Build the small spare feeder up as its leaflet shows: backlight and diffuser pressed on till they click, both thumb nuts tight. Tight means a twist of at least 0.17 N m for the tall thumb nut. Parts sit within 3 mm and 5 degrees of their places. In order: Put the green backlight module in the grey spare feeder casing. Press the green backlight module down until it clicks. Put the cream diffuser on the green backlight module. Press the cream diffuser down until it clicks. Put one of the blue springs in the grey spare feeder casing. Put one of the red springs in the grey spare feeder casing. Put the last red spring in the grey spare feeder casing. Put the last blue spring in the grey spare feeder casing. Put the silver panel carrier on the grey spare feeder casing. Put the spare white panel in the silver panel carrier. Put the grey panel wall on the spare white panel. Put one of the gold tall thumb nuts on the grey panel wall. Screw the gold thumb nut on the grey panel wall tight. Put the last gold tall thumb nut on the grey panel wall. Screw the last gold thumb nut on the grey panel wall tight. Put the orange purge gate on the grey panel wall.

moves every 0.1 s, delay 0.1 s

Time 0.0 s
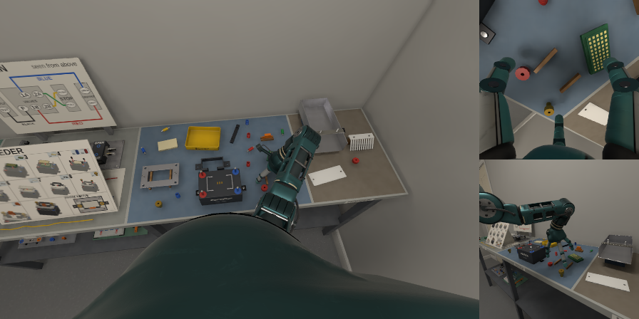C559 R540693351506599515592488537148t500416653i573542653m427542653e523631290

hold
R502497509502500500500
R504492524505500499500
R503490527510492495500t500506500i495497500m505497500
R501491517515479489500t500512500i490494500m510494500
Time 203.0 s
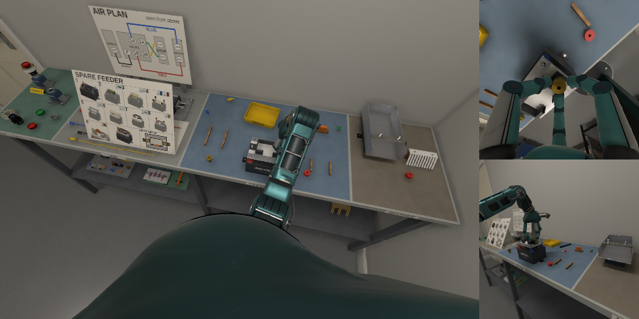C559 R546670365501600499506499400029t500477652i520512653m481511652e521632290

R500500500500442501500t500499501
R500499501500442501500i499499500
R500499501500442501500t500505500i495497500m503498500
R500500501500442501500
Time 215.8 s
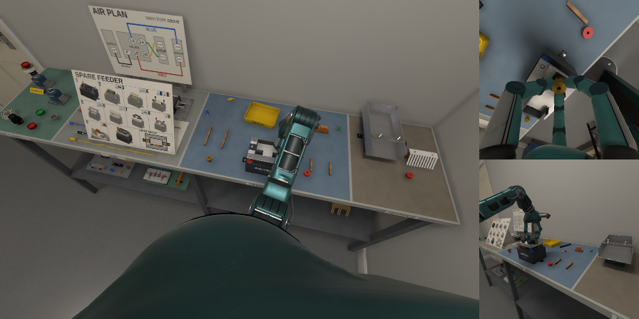C559 R546670365500600499486499401021t500481651i517510653m485509652e520632290

Rt500498500i501501500m498501500
hold
hold
R500500500500477500500
R500500500500454500500
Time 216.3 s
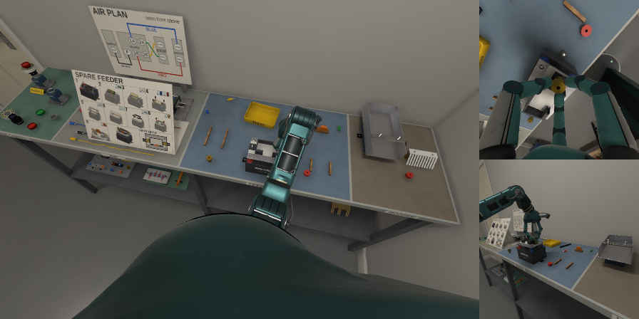C559 R546670365500600500483500401025t500478651i518510653m483510652e519633290

R501499500500443500500i501500500
R501499501500443500500
R501500501501442500500
R500500501501442501500t500500502i497498500m502499501
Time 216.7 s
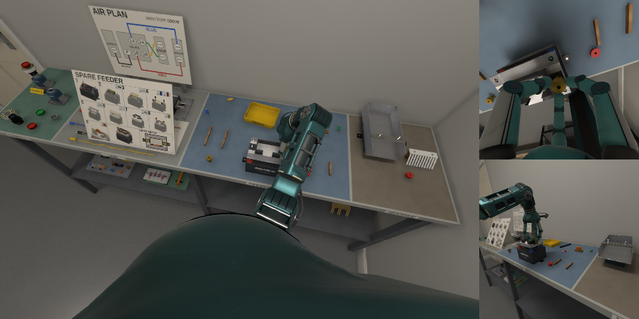C559 R546670365501600499552499415026t500478651i519511653m483510652e525628294

R500499501500442501500t500505502i495497500m503498501
R500499501500445501500t500503501m504498500
R499499500500462501500t500506499i500500499
Rt500504498i493496496m506497497
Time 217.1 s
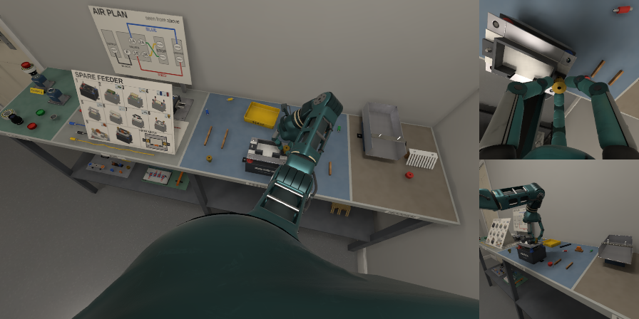C559 R547670365500600500598500480022t500480653i517510654m484509653e532616304

R499500500500516499500t500508496i487493493m511494494
R500500500500542499500i486492493m511494494
R499499499500556500500i487493494
R500499499500559500500t500508496i486492493m511494494
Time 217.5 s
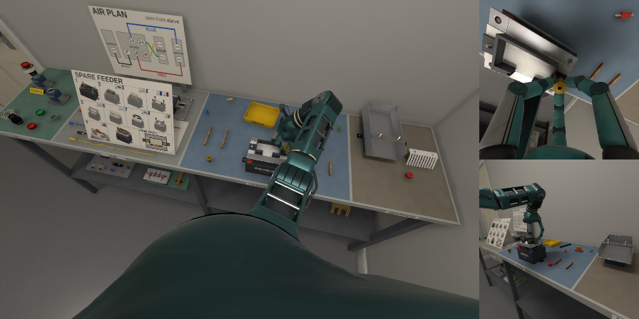C559 R546670365501600500594499467020t500481652i517510653m485508652e531619301

R500499500500559500500t500509496i485492493m513493494
R500500500501558500500t500510496i484491492m514493493
R499499500501558499500i484491492m514493493
R499499500501555499500t500508497i488493494m511495495
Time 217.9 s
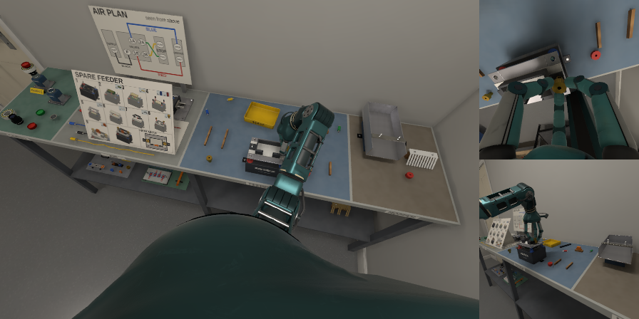C559 R546670365500600499539499408019t500481652i516510653m486508652e524629292

R500499500501538500500t500503499i496498499m503498499
R500499499500515500500t500499500i501500500m499500500
R500500499499483500500m499501500
R500500499499458500500t500498499i501501499m498501499
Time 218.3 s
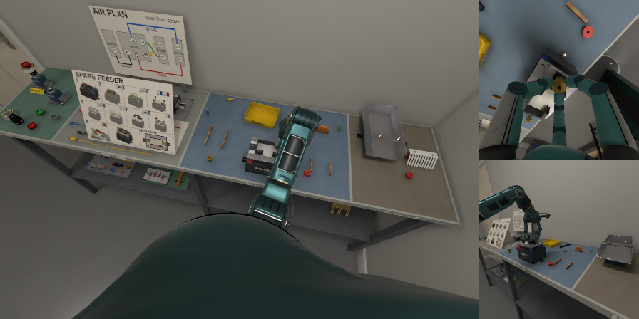C559 R546670365500600500486500401022t500480653i518510653m485509653e520633290

R501500500500445500500t500498499i502501499
R501500500501442500500t500497500i503502500m497502500
R500500500501442500500t500498500m497502500
R500499501500442501500t500502500i497498500m502499500
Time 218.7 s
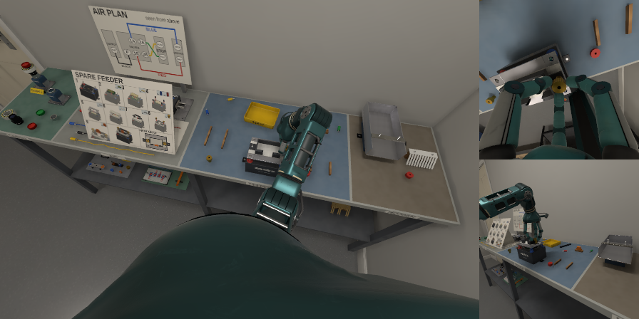C559 R546670365501600500552499415027t500477652i520511653m483510652e525628293

R500499501499442501500t500505500i495497500m504498500
R500499501500445501500
R499500500500462501500t500504500i499499499m503498500
R499500500500485500500t500501499i497498498m502499499
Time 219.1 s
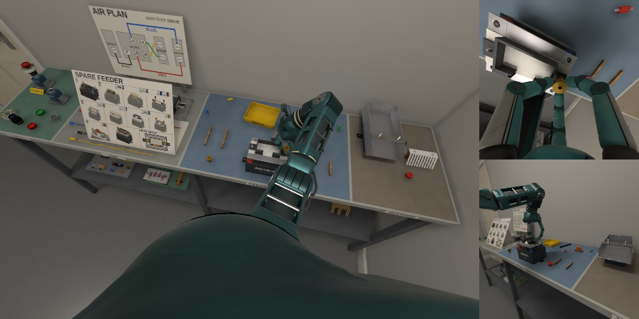C559 R546670365500600500598500480022t500480652i518510653m484509653e532616304

R500500500500517499500t500504498i491495496m507496497
R500500500500542499500t500508496i486492493m512493493
R500499499500556500500t500510495i484491492m514492492
R500499499501558501500i485492493
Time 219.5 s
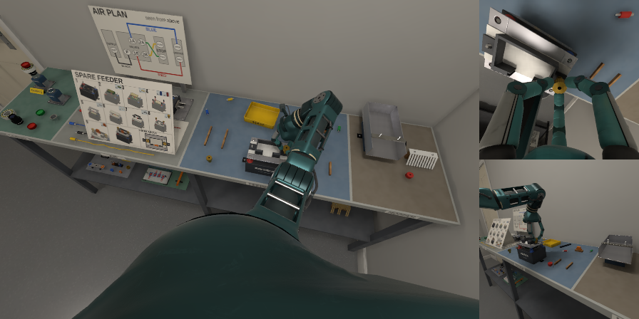C559 R546670365501600500594499467020t500481652i517510652m486508652e531618302

R500499500501558500500
R499499500500558500500
R499499499500558500500
R499499499501555499500t500507497i489494495m510494495
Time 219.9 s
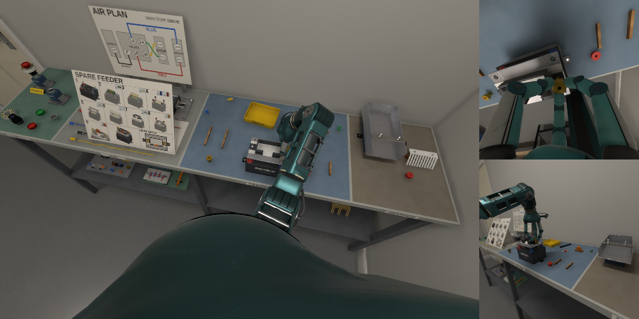C559 R546670365500600499539499408019t500482651i516509653m486508652e524629292

R500499500501538499500t500502499i496498498m503498498
R500499500500519499500t500499500i501500500m499500500
R500499499500507499500t500499500m499501500
Rt500498500i501501500m499501500
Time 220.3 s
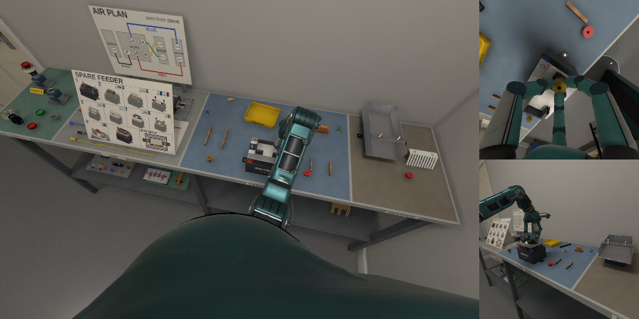C559 R546670365500600500485500401021t500480652i517510653m485509652e519633290

Rt500498500i502501500m498501500
Rt500498500
R500500500499496500500
R500501500499477500500i502501500m497502500
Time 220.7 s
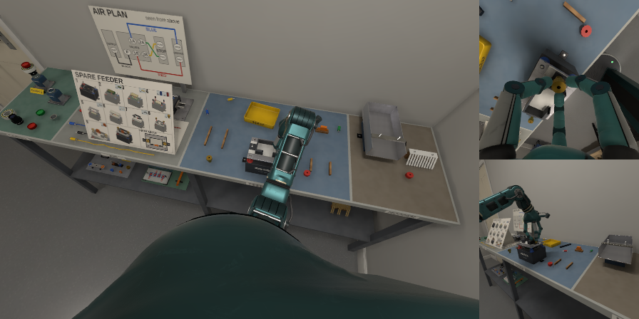C559 R546670365500600501483501402026t500478652i519511653m483510652e519633290

R500501500499456500500
R501500500500444500500t500499500
R501499500500442501500
R500500500500442501500
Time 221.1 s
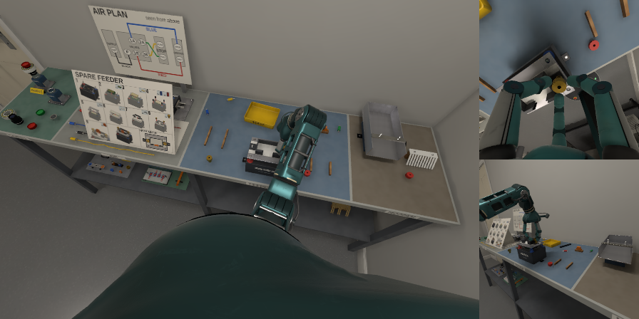C559 R546670365501600499534499406030t500477652i521512653m480511652e524630292

R500500501500442501500t500502500i496498499m502499500
R500500501500442501500t500504500i494497499m504498500
R500499501500445501500
R499499500500462501500t500504500i500500499m504498500
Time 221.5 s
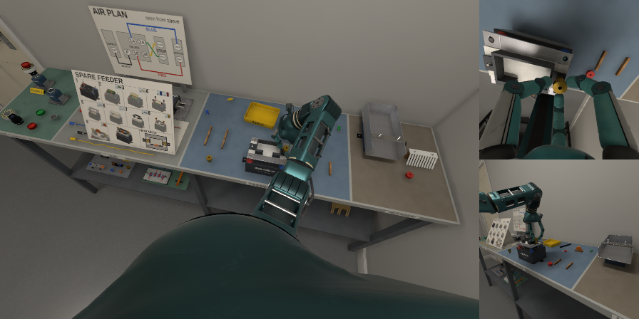C559 R546670365501600500592499461026t500478652i519511653m482511652e531620301

R499499500t500504501i501500500m504498500
R500500500500517500500t500504501m501500500
R500500500500543499500t500501499i495497498m504498498
R500500499500556500500t500505496i490494495m509495494
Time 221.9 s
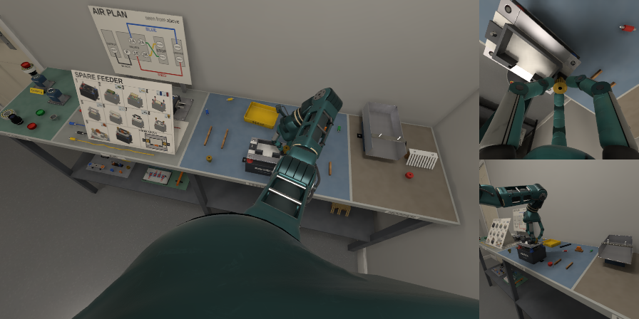C559 R546670365500600500599500485022t500482653i519511653m484509653e532615304

R500500499500558500500t500509494i485491492m514492492
R500499500501558500500i486492493
R500499500501558500500m512493494
R500499499501558499500t500509496
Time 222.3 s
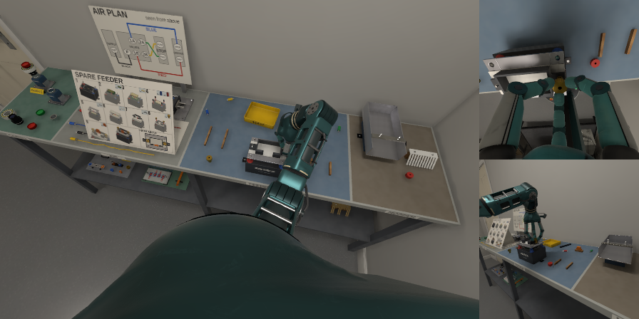C559 R546670365500600499557499418019t500482651i517510652m486508651e526627294

R500499499500555499500t500507497i490494496m509495496
R500499499500538500500t500502499i497498499m503498499
R500499499t500499500i501500500m499500500
R500499498500484499500t500499500
